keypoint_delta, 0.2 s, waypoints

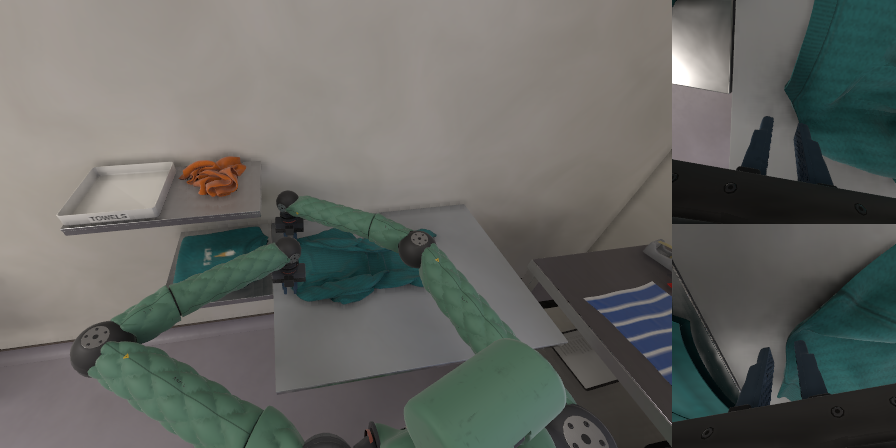R -175 928 909, -3 100 -1, 99 3 10, 23. L -150 929 665, -4 100 0, 99 4 11, 23. Base. Camera 966, 1 67 74, 100 -2 0

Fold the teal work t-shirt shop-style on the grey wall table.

R503495500495499500495501500 L501496501498500498498499498 B500500500
